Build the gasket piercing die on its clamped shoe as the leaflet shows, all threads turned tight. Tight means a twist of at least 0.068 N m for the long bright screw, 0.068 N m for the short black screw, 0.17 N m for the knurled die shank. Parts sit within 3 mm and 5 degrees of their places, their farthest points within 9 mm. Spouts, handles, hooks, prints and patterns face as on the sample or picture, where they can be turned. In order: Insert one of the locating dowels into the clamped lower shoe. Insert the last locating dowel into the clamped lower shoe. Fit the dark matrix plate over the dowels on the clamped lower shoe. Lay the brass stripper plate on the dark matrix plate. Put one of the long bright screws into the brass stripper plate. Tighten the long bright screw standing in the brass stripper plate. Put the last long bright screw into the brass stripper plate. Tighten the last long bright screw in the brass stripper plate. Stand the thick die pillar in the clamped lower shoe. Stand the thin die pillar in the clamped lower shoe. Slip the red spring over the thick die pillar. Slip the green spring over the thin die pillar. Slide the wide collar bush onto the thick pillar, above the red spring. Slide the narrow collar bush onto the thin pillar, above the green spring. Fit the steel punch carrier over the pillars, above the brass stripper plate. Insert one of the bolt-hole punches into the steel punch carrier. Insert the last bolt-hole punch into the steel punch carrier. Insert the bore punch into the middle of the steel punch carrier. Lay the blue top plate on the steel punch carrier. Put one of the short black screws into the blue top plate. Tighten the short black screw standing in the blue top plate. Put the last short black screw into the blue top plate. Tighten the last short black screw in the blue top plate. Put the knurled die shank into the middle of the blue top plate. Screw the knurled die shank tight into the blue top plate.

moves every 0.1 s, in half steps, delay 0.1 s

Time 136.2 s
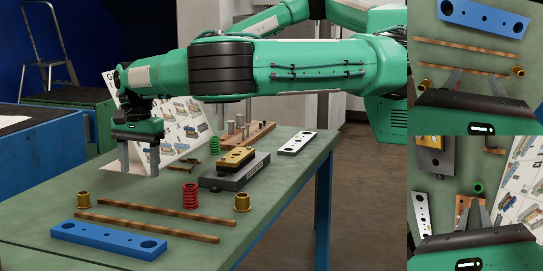C515 R512599674500600500400500510023e595514707 L463604542500600499410500543068e509532463

R501462405500484500500
R503466404500484500500e460478459
R502472402500486500500e457480454
R501474401498486501500e457486454
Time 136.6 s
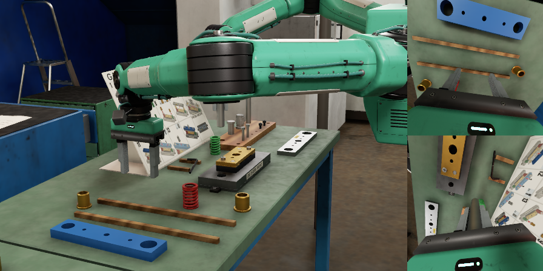C515 R512592652500600500400500498023e588509700 L463604542500600499410500543068e509532463

R501478401498484501500e456492453
R501484401500484500500e454492446
R501490401500484500500e454494442
R501496401500484500500e454500442
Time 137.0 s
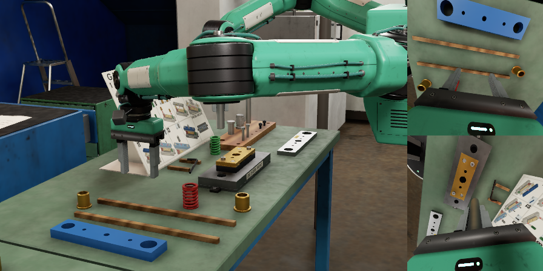C515 R511588630500600500401500486023e578505689 L463604542500600499410500543068e509532463

R501504401498484501500e451508439
R503518404498484501500e453514438
R501536412500486500500
R500550425500488500500
